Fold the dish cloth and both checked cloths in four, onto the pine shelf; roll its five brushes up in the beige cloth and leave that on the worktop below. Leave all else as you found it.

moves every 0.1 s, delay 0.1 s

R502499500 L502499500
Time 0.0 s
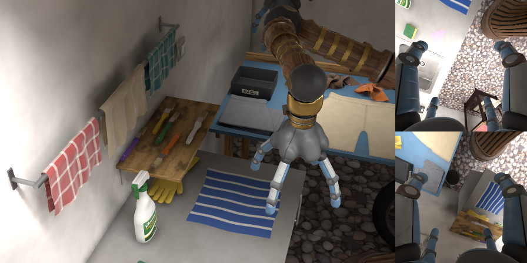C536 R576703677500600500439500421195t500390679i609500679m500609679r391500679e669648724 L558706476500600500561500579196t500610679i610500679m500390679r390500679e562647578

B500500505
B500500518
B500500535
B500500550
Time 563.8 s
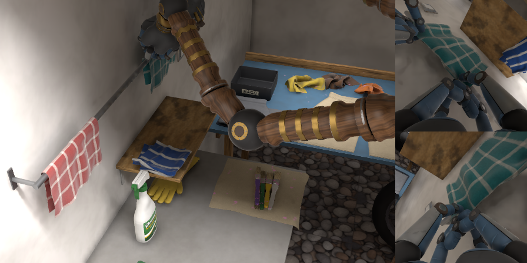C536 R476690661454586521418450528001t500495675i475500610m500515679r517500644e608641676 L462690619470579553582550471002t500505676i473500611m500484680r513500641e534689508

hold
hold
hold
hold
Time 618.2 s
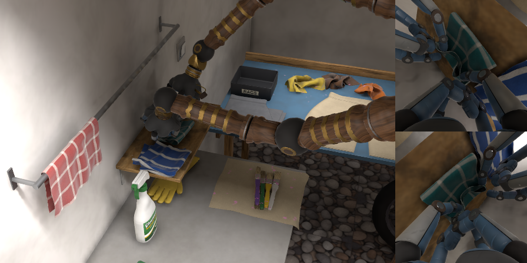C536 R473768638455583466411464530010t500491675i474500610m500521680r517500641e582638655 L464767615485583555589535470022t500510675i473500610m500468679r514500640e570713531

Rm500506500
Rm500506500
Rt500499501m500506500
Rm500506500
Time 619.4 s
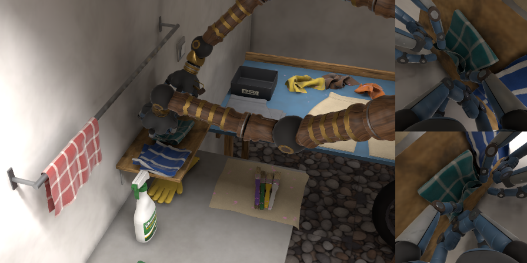C536 R472764640455583466411464530023t500490675i474500610m500532679r517500641e582636655 L462764614486583554589535470022t500510675i473500610m500468679r514500640e568711532

R504481500 L502480494
R504481499 L502481493
R504482498500500501500 L502483492
R505483497501501501500 L503484490500500502500
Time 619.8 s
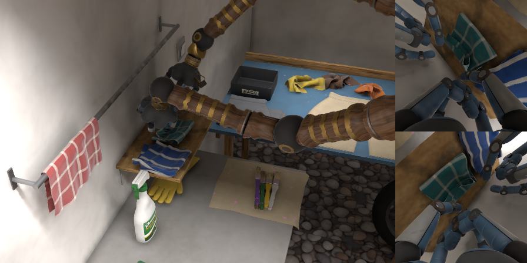C536 R473757640455583466411464530023t500490675i474500610m500532679r517500641e584630656 L462757613485583554589536470022t500510675i473500610m500468679r514500640e569711532

R506484495502501502500 L505485488500500503500
R509485492502500502500 L507486486500500502500
R511485490502500502500 L509487483499499502500
R513486488502501503500 L511487480499499503500
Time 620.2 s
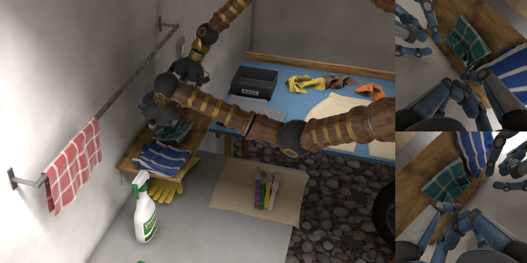C536 R475751639453582468413461530023t500490675i474500610m500532679r517500641e587621657 L464750608482582554587538470022t500510675i473500610m500468679r514500640e572714531

R515486486503501503500 L513487478499499503500e512510496
R516486484503501503500 L515488476499499503500e512511496
R517487481502501503500 L516489474499500503500
R518488480502500503500 L516489473499500503500
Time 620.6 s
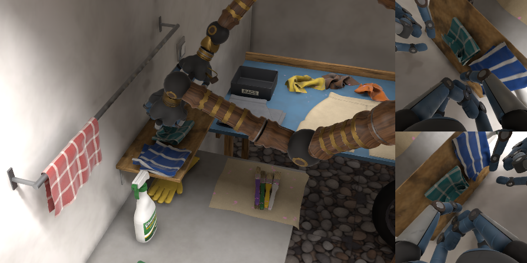C536 R482744633448581473415455529023t500490675i474500610m500532679r517500641e591612657 L470744597477582553586543471022t500510675i473500610m500468679r514500640e579721529

R517487480503500502500 L515488472500499503500
R517488479503501502500 L515489471499499503500
R516487478503501503500 L514489470499499503500
R514487479503501503500 L512489471499500503500
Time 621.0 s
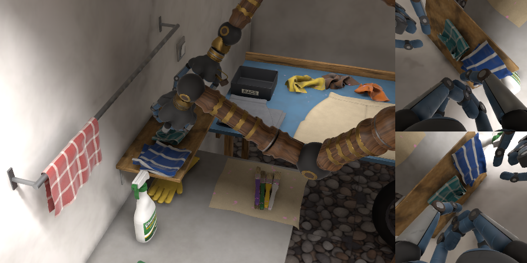C536 R489739624444580477418451528023t500490675i474500610m500532679r517500641e594603656 L476739585471581551584547472022t500510675i473500610m500468679r514500640e585729523

R511487479503501503500 L510488472499500503500
R509486479502500502500e499490494 L507487473499499502500
R507486480502500501500e500491495 L505487474499499501500
R506486480502501501500e498491492 L504486474500500501500
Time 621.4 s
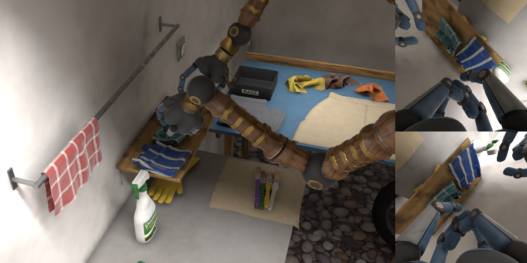C536 R493733615441578481420446527023t500490675i474500610m500532679r517500641e595596654 L479733573467580550582551473022t500510675i473500610m500468679r514500640e588733518

R506487478502501501500e497491491 L504487474500500501500
R505486476502501501500e496492491 L504487473499499501500
R505486475502501501500e496494491 L504487473499499502500
R504487475502501502500e495495491 L503488474
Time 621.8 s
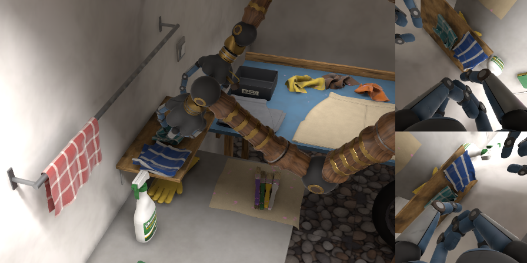C536 R495727606439578485421444527023t500490675i474500610m500532679r517500641e595591651 L481727562465580549581552473022t500510675i473500610m500468679r514500640e588735515

R503487476e495496492 L502488475499500501500
R502488476502501501500e494498493 L501488476
R502489476502501501500e494500494 L501489477500499501500
R501489476e494502495 L501489477500499502500
